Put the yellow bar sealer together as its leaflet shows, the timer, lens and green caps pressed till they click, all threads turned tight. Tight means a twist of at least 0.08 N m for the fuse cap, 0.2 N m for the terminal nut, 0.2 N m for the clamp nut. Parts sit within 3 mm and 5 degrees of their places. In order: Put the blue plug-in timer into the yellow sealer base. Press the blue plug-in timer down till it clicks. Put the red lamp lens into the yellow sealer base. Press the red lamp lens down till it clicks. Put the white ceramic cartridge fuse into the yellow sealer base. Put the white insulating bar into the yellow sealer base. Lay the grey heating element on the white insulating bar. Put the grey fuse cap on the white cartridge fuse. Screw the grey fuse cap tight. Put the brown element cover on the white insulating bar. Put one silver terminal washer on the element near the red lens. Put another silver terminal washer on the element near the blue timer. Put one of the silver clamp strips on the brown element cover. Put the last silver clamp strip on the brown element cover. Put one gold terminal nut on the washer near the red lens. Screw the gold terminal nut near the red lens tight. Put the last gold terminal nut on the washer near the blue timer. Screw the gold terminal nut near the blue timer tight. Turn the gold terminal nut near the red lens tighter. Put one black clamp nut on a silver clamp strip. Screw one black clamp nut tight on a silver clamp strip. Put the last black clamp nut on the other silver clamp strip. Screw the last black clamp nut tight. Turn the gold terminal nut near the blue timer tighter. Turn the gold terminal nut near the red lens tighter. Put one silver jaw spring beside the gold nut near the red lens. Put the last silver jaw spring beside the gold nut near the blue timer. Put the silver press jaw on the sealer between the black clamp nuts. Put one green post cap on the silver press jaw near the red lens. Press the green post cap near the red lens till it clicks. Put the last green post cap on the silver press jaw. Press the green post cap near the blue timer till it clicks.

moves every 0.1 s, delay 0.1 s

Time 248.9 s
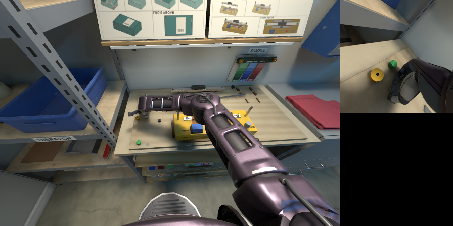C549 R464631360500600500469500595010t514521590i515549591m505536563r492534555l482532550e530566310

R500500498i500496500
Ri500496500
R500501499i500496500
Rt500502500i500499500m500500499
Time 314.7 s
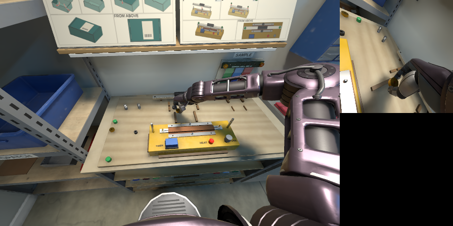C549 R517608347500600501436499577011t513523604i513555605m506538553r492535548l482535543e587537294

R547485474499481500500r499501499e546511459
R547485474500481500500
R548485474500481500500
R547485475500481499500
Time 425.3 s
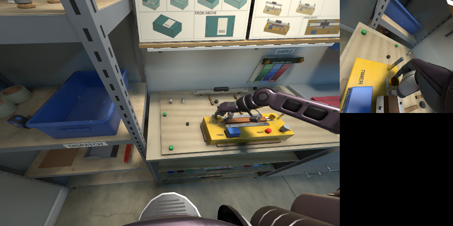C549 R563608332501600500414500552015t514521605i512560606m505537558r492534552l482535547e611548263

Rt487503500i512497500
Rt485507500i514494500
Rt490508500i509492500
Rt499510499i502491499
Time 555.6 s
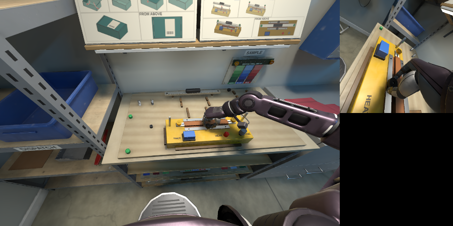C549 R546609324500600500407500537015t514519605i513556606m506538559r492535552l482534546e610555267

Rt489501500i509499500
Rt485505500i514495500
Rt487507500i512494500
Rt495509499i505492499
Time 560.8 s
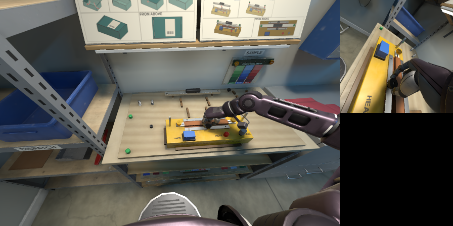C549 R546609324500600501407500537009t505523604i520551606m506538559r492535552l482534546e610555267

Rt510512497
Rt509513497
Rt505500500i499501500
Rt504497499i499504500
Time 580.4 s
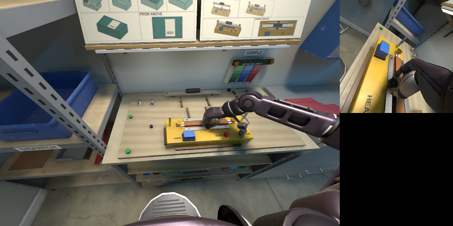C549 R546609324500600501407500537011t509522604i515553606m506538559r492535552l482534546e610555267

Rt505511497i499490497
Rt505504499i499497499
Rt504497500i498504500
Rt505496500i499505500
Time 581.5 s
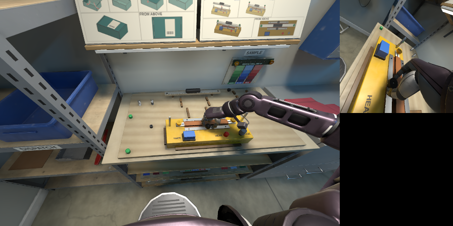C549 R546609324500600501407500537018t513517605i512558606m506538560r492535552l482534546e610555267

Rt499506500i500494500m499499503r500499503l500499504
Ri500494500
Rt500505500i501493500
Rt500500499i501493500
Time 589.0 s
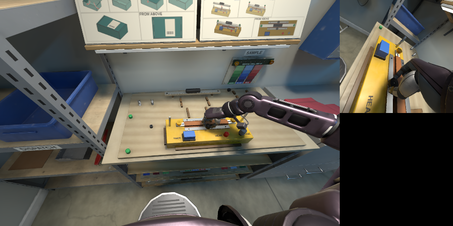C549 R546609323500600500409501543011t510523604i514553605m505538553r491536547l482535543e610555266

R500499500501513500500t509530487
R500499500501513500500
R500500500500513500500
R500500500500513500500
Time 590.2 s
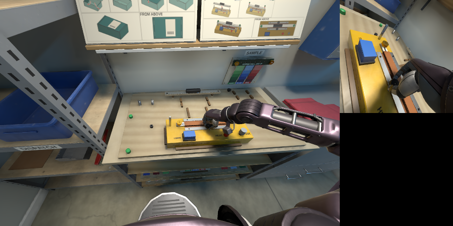C549 R546609323500600500442500582009t515524604i514553605m505538553r491536547l482535543e612555263

R502500501500507499500
R502500502500506499500
R503500502500505499500
R503500501500505500500
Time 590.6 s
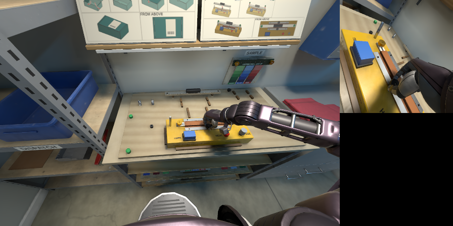C549 R546609323500600500449500586009t515524604i513553605m505538553r491536547l482535543e612556264

R503500501500505500500
R503500501500505499500
R503500502500505499500
R503499502500505499500
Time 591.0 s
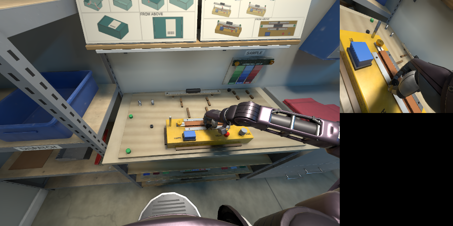C549 R546609323500600500453500588009t514524604i513553605m505538553r491536547l482535543e612556264

R503499501500506499500t504529487
R503500501500506499500
R503500501500505499500
R501500500500505500500
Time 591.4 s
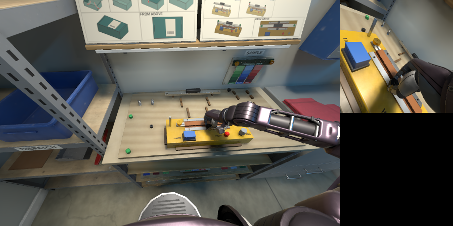C549 R546609323500600500459500591010t516524604i513553605m505538553r491536547l482535543e611556264

R501500500500505500500
R501500500500505499500
R501500500500504499500
R501500500500504499500
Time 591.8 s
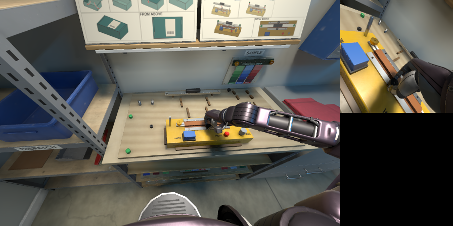C549 R547609323500600500465500594010t515523604i513553605m505538553r491536547l482535543e611556265

R501500500500505500500
R501500500500509499500
R501500500499512499500t503529487
R501500500499513499500
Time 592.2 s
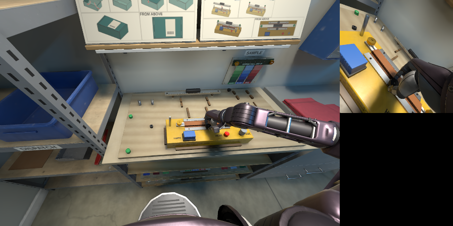C549 R546609323500600500474500597010t513523604i513553605m505538553r491536547l482535543e611557266

R501500500500513500500e496499507
R501500500500513500500
R502500500500514499500
R502500500500514499500
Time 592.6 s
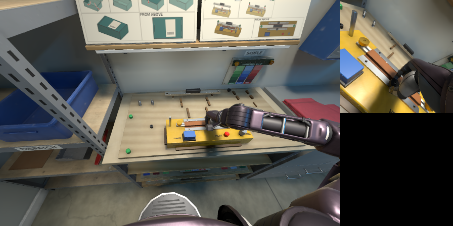C549 R546609323500600500491500600010t510523604i513553605m505538553r491536547l482535543e609557269

R502500500500513499500
R502500499499513499500t509530487
R502500499499513499500e495498510
R502500499500511499500
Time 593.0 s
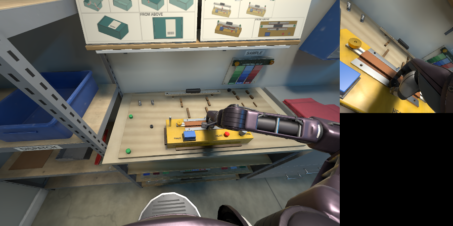C549 R546609323500600500508500600010t508523604i513553605m505538553r491536547l482535543e607558272

R503500499500508499500t512530487
R503500499500506499500e498496504
R502500499499505499500t513531486e499490505
R502500499499505499500e496488507
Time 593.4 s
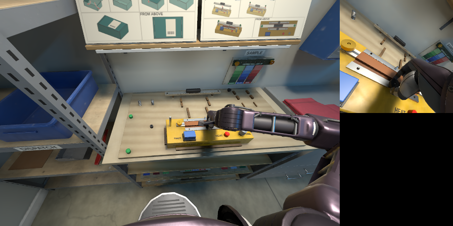C549 R547609324500600501516499599010t507523604i513553605m505538553r491536547l482535543e606556275

R502500499499505499500t514531486
R502500498499505499500e497489506
R502500498499505499500
R500499499500499500500
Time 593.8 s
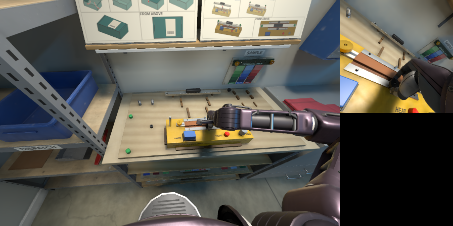C549 R546609323500600500521500598008t515525604i513552605m505538553r491536547l482535543e605552277

R501500499t505528487e502509495
Rt496524489i506471485
Rt494507498
hold
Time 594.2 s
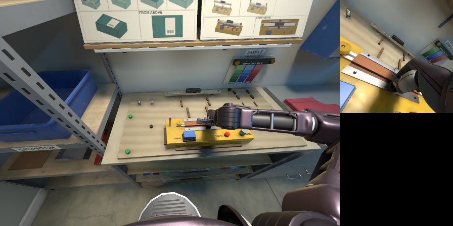C549 R546609324499600501519499598000t521547595i514546603m505538553r491536547l482535543e605553275

Rt495506498i505475486
Rt494501500i504479490m500501498r500501498l500501499
Rt493493504i502487495
Rt492485506i500496499l500501498
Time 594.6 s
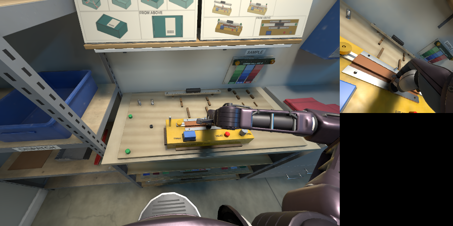C549 R546608324499600501519499598000t521546597i514547605m505539551r492537546l482536542e605553275

R501497494m500500501r500500501l500500501
R501495494t494497502i503484493m500499503r500499502l501499502
R501492495t496508497i506472485e501491500
R501491496t498512493i506470482e500490499
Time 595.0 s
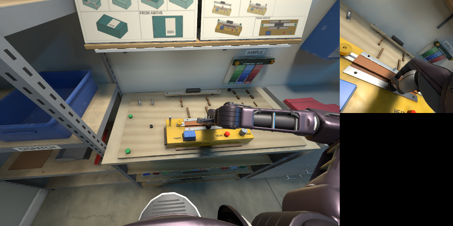C549 R546607324499600501519499598000t517542599i514547605m506538553r492536547l482535543e605552276

R499491496t500512493i506473484e500490499
R499491498t499516491i506473484m500500499e500492499
R498493500t495493505i500500502m500499509r500498508l500498507e500494500
R499497500t494493505e502497498
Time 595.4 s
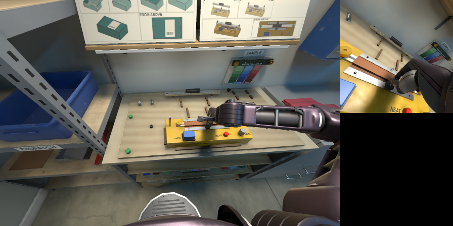C549 R546604324500600501519500598000t518540600i514544605m506537554r492535549l482534544e605549276

Rt494495504i500498500
hold
Rt500509496i502487495m500500499r500500499l500500499
Rt502521490i505476489m500500497r500500498l500500498
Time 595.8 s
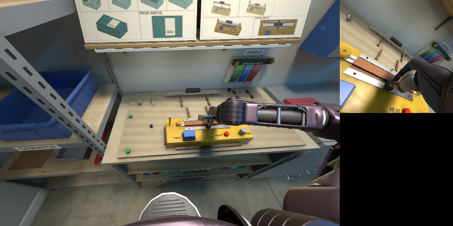C549 R546603324500600500519500598000t513535604i514544605m506537562r492534555l482533550e605548276

Rt502518492i504480491r500500497l501500498
Rt501514494i503484493
Rt501503497i501496497m500500501r500500501l501500500
Rt500488500i499512501m500500502l500500501
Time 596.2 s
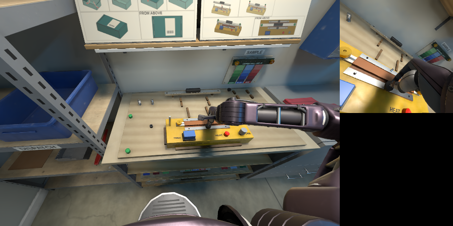C549 R546603324500600500519500598000t513535604i514542605m506537560r492534553l483533548e605548276

Rt500481500i499520500m500500503
Ri499519501r500500502l500500502
Ri499512500
Rt500496500
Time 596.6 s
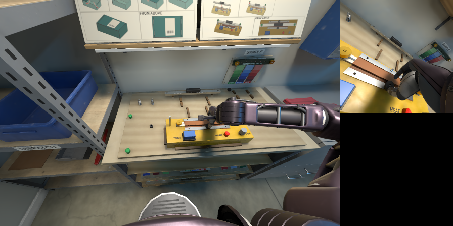C549 R546603324500600500519500598019t512517604i513561606m506537562r492534555l482533550e605548276

Ri499501500
hold
Ri500499500
Rt500501501
hold
R499500499500497500500
R499500499500490500500
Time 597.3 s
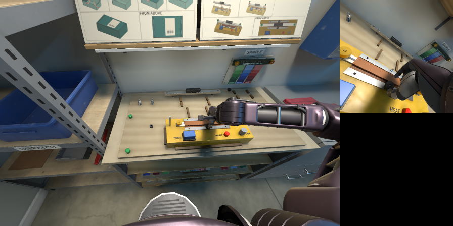C549 R546603324500600500518500598020t513517605i513562606m506537563r492534556l482533550e605548276

R499499500500484500500e507498487
R499499500501480500500
R498499500501480500500
R499500499500480500500
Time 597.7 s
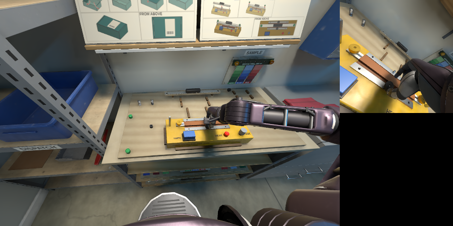C549 R546604324500600501493499600020t513517605i513562606m506537563r492534556l482533550e608549270

R499499500500480500500
R499500500500480500500
R498500500500480500500
R498500499500479500500
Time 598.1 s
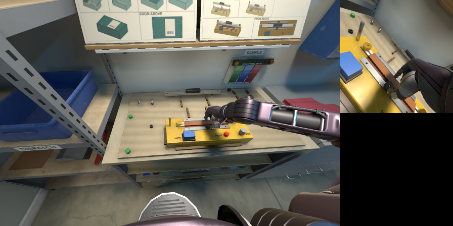C549 R546604324500600500467500594020t513517605i513562606m506537563r492534556l482533550e610549266

R499500500500480499500
R499500500500480499500
R499499500500480500500
R499499500500480500500
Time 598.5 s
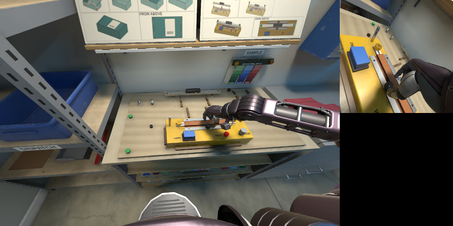C549 R546604324500600500442500582020t513517605i513562606m506537563r492534556l482533550e611549264

R499499499500480500500e500497499
R498500499500480500500
R498500500500479500500
R499501500500479500500
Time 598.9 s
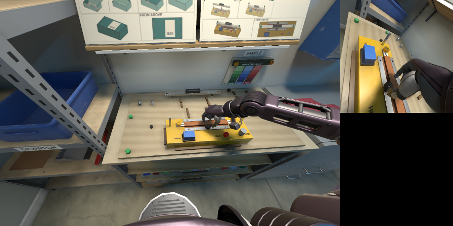C549 R546604324500600500422500563020t513517605i513562606m506537563r492534556l482533550e611549265

R499500500501480500500
R499499499501480499500
R499499499500482499500
hold
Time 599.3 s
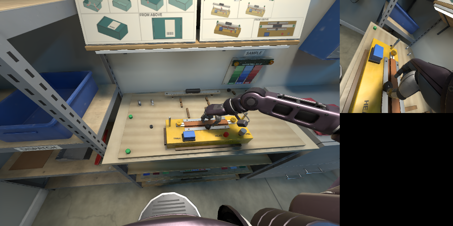C549 R546604324500600501408500540020t513517605i513562606m506537563r492534556l482533550e610549267

R498500500500496500500
hold
hold
hold
hold
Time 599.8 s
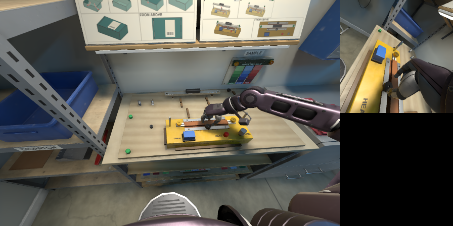C549 R545604324500600500407500537020t513517605i513562606m506537563r492534556l482533550e610549267

hold
R500500499
R501503499
R501505499
R501506499
R501505499
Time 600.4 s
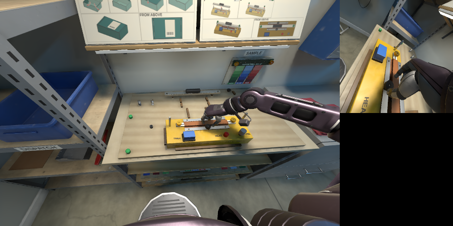C549 R546606324500600501407500537020t513517605i513562606m506537563r492534556l482533550e610550267

R501506499
R500506499
R499506499
R499505499
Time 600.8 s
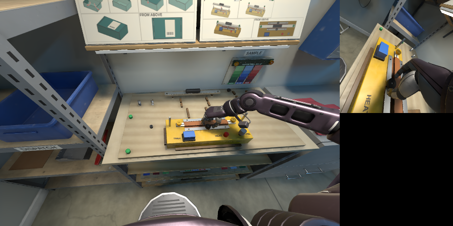C549 R547608323500600500407500537020t513517605i513562606m506537563r492534556l482533550e610551267

R499505500
R499504500
hold
hold
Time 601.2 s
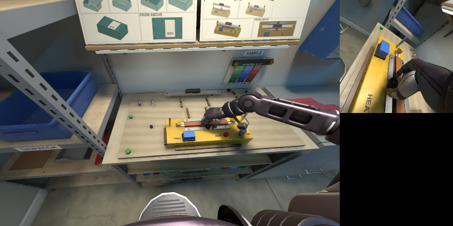C549 R547610324500600500407500537020t513517605i513562606m506537563r492534556l482533550e610551267

hold
R498499499499501500500t500506500i500494500
hold
Ri500493500
Rt500501500i500493500
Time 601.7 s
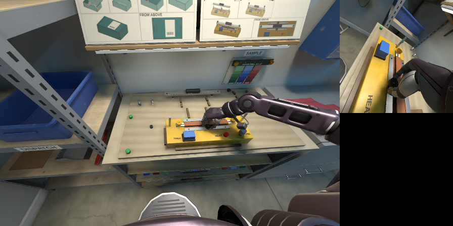C549 R546610323500600500407500538013t513521605i513556606m506537563r492534556l482533550e610551268

Ri501493500
Rt500507498i501493498
Rt502520494i503482493m500500498r500500498l500500498
Rt503531487i505473486m500500497
Rt504534485i506470484r500500497
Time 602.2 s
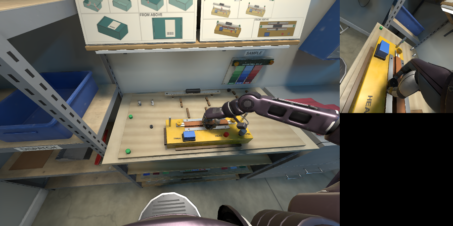C549 R546610323500600500407500538011t513522605i513553605m506537562r492534555l482533549e610551267

Ri506470484m500500497l501500498
Rm500500497r500500498
R499499499500502500500r500500498l501500498
R499499499500507500500m500500497r500500498l500500498
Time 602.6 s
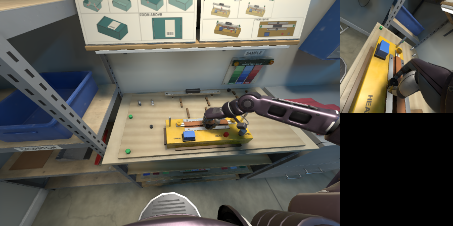C549 R546610323500600500408500539009t513523604i513553605m506537558r492534552l483533547e610551267

R499499499500511500500
R499499499500513500500m500500497r500500498l500500498
R499499499500513499500
R499499500500513499500
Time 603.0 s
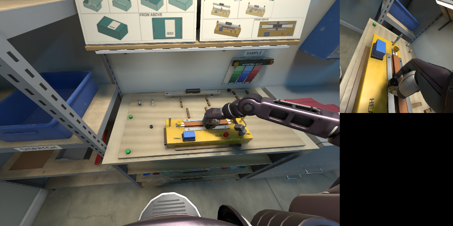C549 R546610323500600499415500553009t511523604i513553605m506537555r492533550l482533545e611551266

R499499500500513500500m500501498r500501498l500501499
R500499500501513500500
R500499500501512500500
R500499500500513500500t510532485r499501499l500501499
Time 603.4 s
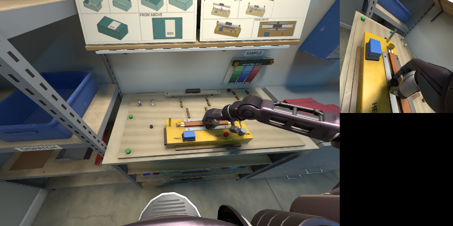C549 R546610323500600500425500567009t508524604i514553605m506538553r492534548l482534544e611551264

R500499501500513500500
R500499501500513499500
R501499500500513499500t513532486r500501499
R501499500500513499500
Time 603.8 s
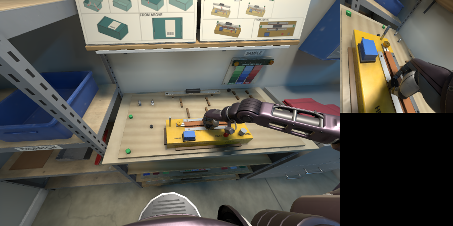C549 R546610323500600500438500578009t506524604i515552605m506538553r491535547l482535543e612552264

R501499500500514500500t515532485
R501499500500514500500
R501499500500512500500t517532485
R501499500500509499500
